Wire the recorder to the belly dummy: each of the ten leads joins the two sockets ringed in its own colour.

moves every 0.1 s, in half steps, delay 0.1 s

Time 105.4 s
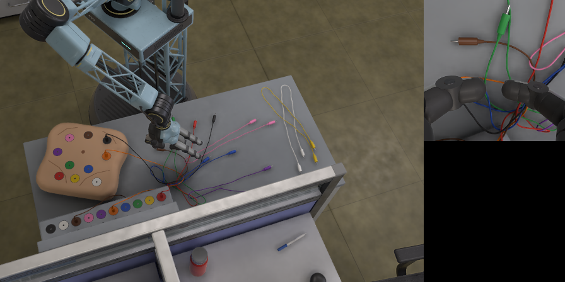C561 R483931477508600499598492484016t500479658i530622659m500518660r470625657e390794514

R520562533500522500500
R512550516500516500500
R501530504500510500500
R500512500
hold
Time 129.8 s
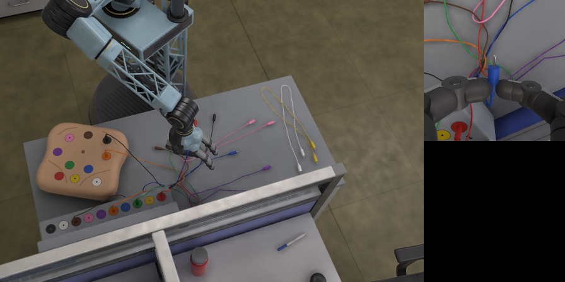C561 R498904454508600499599491490004t500484658i530595676m500511661r470595676e400792512

R426472429482432497500e416548501
R424480428474432494500e412538515
R422488428465434488500e400538525
R424494431463438482500e387550531
R428500435463444476500e380574532
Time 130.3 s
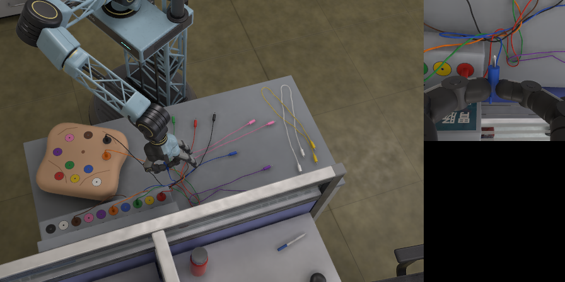C561 R479898436519597486586490549004t500484658i530595676m500511661r470595676e375804515

R434502438467448473500e381598531
R442502445471454472500e396614526
R447502451476458473500
R452504454479462473500
R454504455482462473500
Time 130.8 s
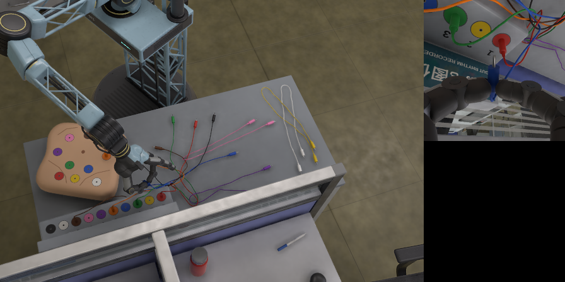C561 R465898421548585478555490583004t500484658i530595676m500511661r470595676e351832521

R454506455485462473500
R455506457488462474500
R461526465490470479500
R471550475493480485500e508592493
R481568487496490493500e506574498
